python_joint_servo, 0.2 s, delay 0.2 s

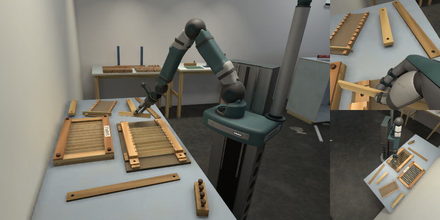R joints 74 33 125 -14 88, 238 -506 96, 70 -28 -65, -67 -58 -47, 3, tips 14 37 124, 22 53 125, 4 55 125. Torso joints 681. Base. Camera 991 473 617, -66 -65 -37, -71 70 5
arm.servo_j([1.297, 0.572, 2.176, -0.243, 1.542])
arm.gripper.move(0.003)
arm.move_thumb(0.014, 0.037, 0.124)
arm.move_index(0.022, 0.053, 0.125)
arm.move_middle(0.004, 0.055, 0.125)
torso.move(0.681)
base.move(0.000, 0.000, 0.000)

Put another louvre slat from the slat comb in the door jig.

arm.servo_j([1.295, 0.574, 2.175, -0.242, 1.536])
arm.gripper.move(0.000)
arm.move_thumb(0.015, 0.044, 0.122)
arm.move_index(0.021, 0.050, 0.124)
arm.move_middle(0.004, 0.053, 0.124)
base.move(-0.103, -0.010, 0.207)
